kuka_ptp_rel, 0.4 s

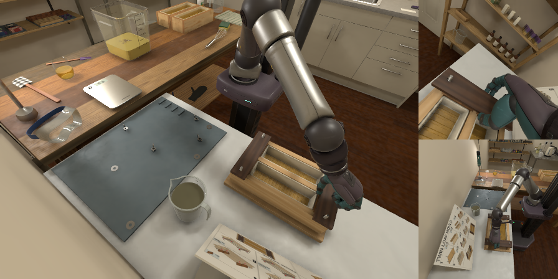R joints -25 46 33 77 8 35 -53, 422 502 100, -1 1 -100, -4 100 1, 45, tips 15 16 124, 24 76 125, 6 76 125, -10 43 56, -22 42 51. Torso joints 662. Base. Camera 848 344 625, -55 -35 -76, -59 81 5

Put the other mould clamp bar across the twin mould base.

PTP_REL {A1 -0.11, A2 0.01, A3 -0.03, A4 -0.01, A5 -0.02, A6 -0.05, A7 0.09}
GRIP(52.6)
SET_thumb({thumb_x -1.6, thumb_y -23.1, thumb_z 3.7})
SET_index({index_x 1.0, index_y 13.4, index_z 1.0})
SET_middle({middle_x -0.2, middle_y 13.4, middle_z 1.7})
